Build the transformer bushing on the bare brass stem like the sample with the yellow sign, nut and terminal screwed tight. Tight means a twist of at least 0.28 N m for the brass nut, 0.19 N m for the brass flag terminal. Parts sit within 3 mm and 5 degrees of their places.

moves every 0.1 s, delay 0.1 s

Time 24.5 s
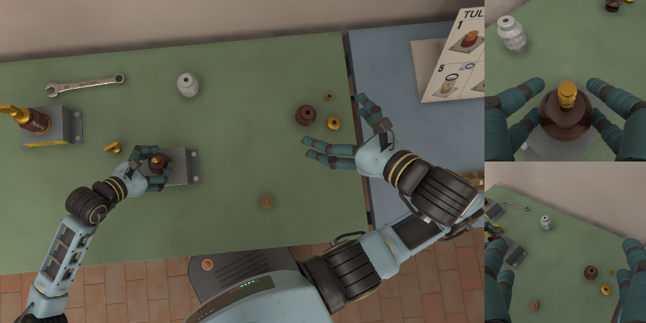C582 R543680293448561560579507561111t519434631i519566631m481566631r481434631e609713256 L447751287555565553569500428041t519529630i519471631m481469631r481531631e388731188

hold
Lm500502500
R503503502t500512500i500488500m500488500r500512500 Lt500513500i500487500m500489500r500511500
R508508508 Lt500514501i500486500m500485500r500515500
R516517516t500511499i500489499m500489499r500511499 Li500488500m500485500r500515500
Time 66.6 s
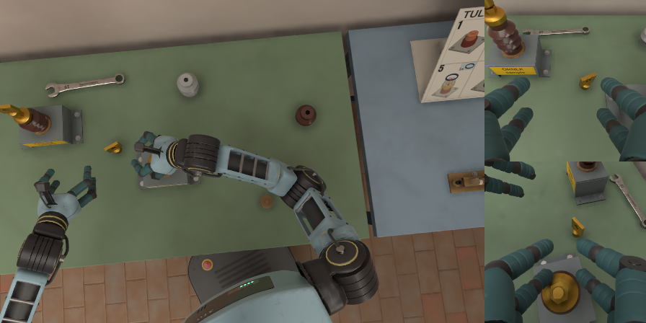C582 R438738287429570509513500599022t519481631i519519631m481519631r481481632e535748268 L397739275494567574600500508070t519543631i519457631m481456631r481544631e379712162

R533498486
R537499500r500499500
R532500507m500490497
R520500507m500489497
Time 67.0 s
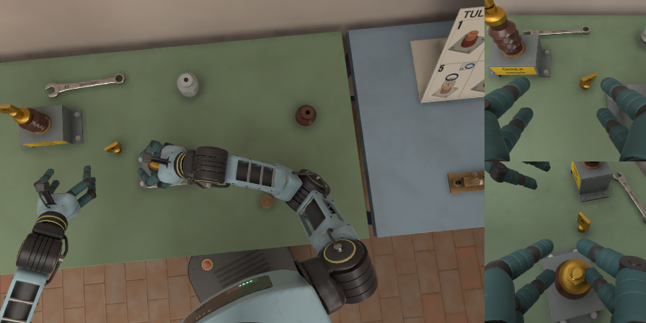C582 R447738283429569509513500599022t519481631i519519631m481524633r481481631e544751266 L397738275494567574600500508070t519543631i519457631m481456631r481544631e379712162

Rm500496499
Rm500499500
hold
Rm500501500
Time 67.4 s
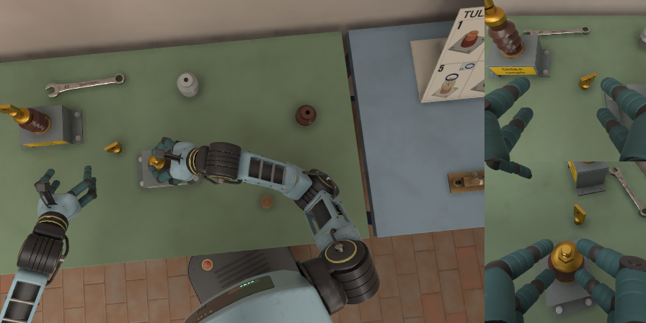C582 R450738285429570509513500599022t519481631i519519631m481518631r481481631e545751267 L397738275494567574600500508070t519543631i519457631m481456631r481544631e379712162

R503498499t500498500i500502500m500503500r500498500
R507493500
R514488502500502500500
R524484509500506500500e507499503
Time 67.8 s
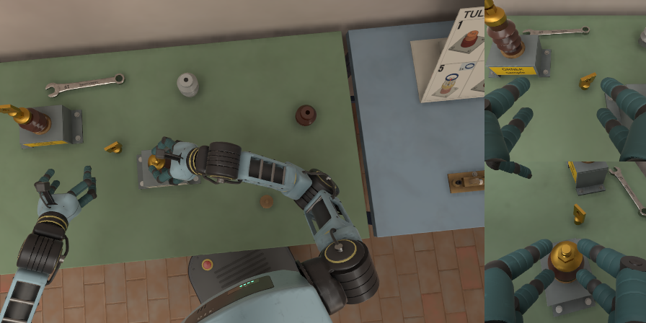C582 R451737285429570509513500599024t519479631i519520631m481520631r481480631e545750267 L397738275494567574600500508070t519543631i519457631m481456631r481544631e379712162

R532484518500510500500e512499502
R537490529500515501500e518500500
R538497537501519501500e523501498
R537504543501521501500e525503495
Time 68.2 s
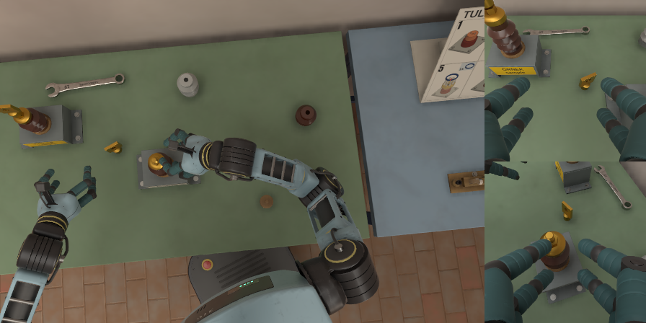C582 R460732290430569516522500598026t519479631i519521631m481521631r481479631e549750268 L397738275494567574600500508070t519543631i519457631m481456631r481544631e379712162

R535509546501521502500e524503493
R532511545501519502500e522503492
R528512542501515502500e519503492
R523511535501510501500
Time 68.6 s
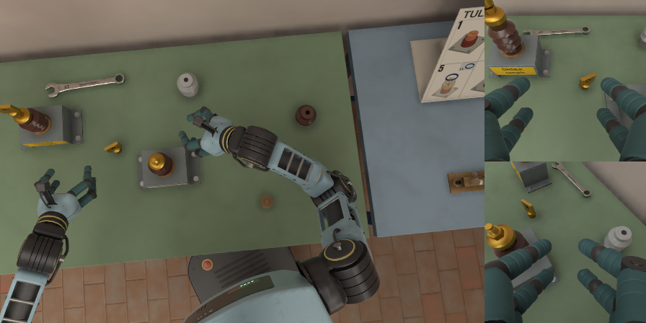C582 R471734305434568532544501590026t519479631i519521631m481521631r481479631e557751266 L397738275494567574600500508070t519543631i519457631m481456631r481544631e379712162

R517509526
R511506515
R506503507501501500500
hold
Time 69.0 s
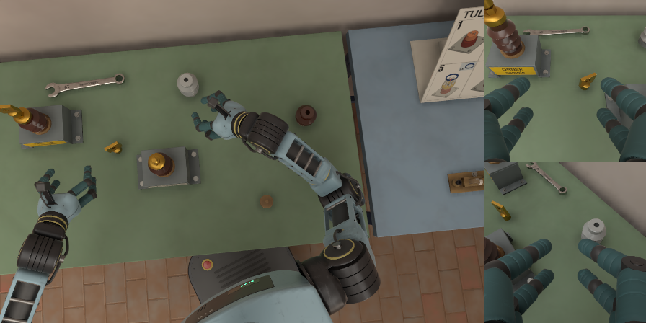C582 R477738316436567538551500586026t519479631i519521631m481521631r481479631e562751264 L397738275494567574600500508070t519543631i519457631m481456631r481544631e379712162

hold
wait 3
R500499499
hold
hold
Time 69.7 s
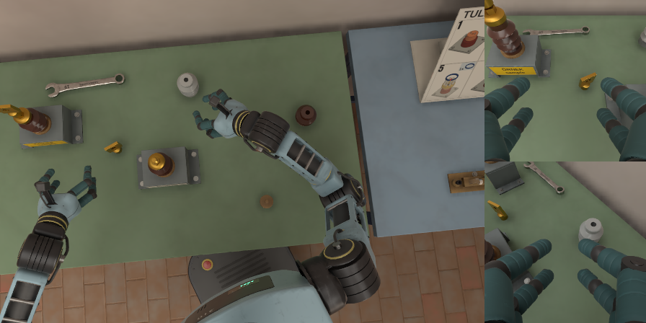C582 R478738316436567538552500586026t519479631i519521631m481521631r481479631e562751264 L397738275494567574600500508070t519543631i519457631m481456631r481544631e379712162

hold
hold
B500503494
B500508484
B500513471
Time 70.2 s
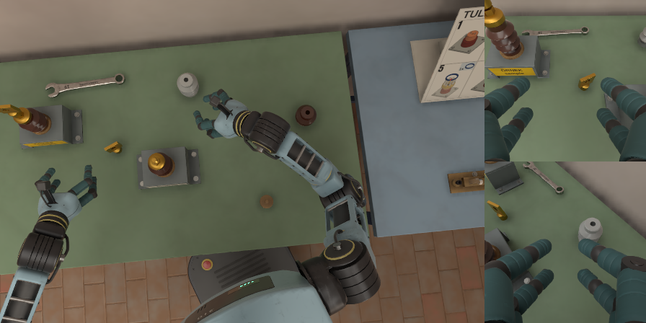C582 R479738316437567540553500585026t519479631i519521631m481521631r481479631e562751262 L398738277496567574600500506070t519543631i519457631m481456631r481544631e377712163

R499499498 B501518460
B501523450
B502527441
B502531433
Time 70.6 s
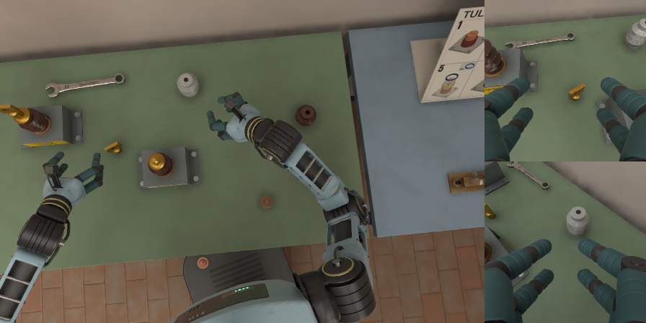C582 R490738314443567548565500576026t519479631i519521631m481521631r481479631e564751250 L404738287506567574600500492070t519543631i519457631m481456631r481544631e367712178

B502533428
B502535424
B503536421
B503537420
